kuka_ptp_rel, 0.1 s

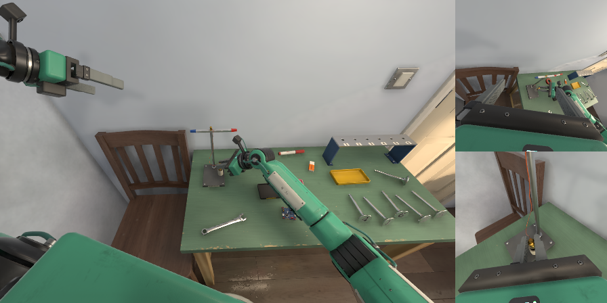R joints 44 1 -56 76 -116 53 -35, 611 217 79, 13 81 -58, 99 -15 1, 14. L joints 3 70 46 129 -91 90 35, 444 455 463, 76 -23 -61, -6 -96 28, 110. Torso joints 645. Camera 132 29 660, 68 22 -70, 31 -95 0

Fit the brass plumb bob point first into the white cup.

R: PTP_REL {A1 -0.10, A2 -0.06, A3 -0.07, A4 -0.28, A5 0.06, A6 -0.21, A7 -0.26}
R: GRIP(0.0)
